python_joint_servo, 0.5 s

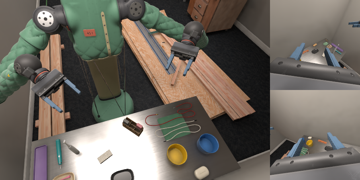R joints 41 53 -21 143 51 -64 -141, 633 -172 561, 77 57 -28, 57 -82 -11, 80. L joints 22 58 3 139 -102 60 4, 611 275 559, 68 -66 -32, -71 -69 -9, 66. Torso joints 865. Camera 980 -30 1063, -53 17 -83, 30 95 1
right.servo_j([0.708, 0.917, -0.370, 2.497, 0.898, -1.109, -2.459])
right.gripper.move(0.080)
left.servo_j([0.390, 1.009, 0.057, 2.433, -1.780, 1.042, 0.070])
left.gripper.move(0.066)
torso.move(0.865)

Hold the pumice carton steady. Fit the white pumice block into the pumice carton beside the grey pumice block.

right.servo_j([0.620, 0.862, -0.514, 2.493, 0.754, -1.117, -2.513])
left.servo_j([0.452, 0.920, -0.228, 2.402, -1.909, 1.081, 0.009])
torso.move(0.864)
